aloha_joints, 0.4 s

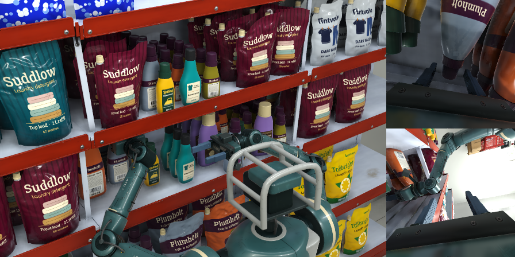R joints 93 46 -56 115 136 -34 -22, 359 7 1246, 0 100 0, -100 0 0, 70. L joints 88 31 -51 94 18 -70 49, 655 172 1247, 100 1 0, -1 100 0, 66. Torso joints 284. Base. Camera -830 854 2121, 73 -50 -47, -56 -83 0
[1.540, 0.534, -0.892, 1.647, 0.320, -1.221, 0.856, 0.60, 1.627, 0.805, -0.975, 2.011, 2.376, -0.592, -0.392, 0.63, 0.284, 0.000, 0.000, 0.000]

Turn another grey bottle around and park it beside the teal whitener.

[1.540, 0.529, -0.893, 1.636, 0.317, -1.212, 0.854, 0.23, 1.627, 0.805, -0.975, 2.011, 2.376, -0.593, -0.392, 0.63, 0.284, 0.000, 0.000, 0.000]
